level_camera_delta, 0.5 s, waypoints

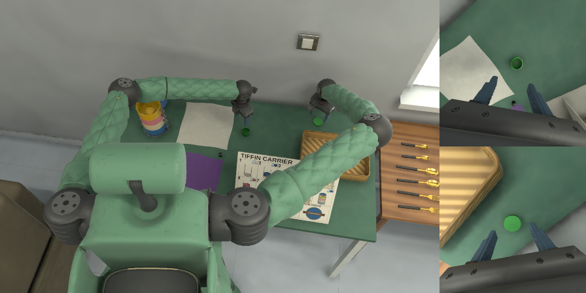R 415 1605 1118, 0 100 0, -75 0 66, 68. L 35 1534 1064, -1 100 0, 56 0 -83, 62. Base. Camera 1672, -4 86 51, 100 5 0

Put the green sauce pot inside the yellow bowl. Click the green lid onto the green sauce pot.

R500502500 L519558502501501500500
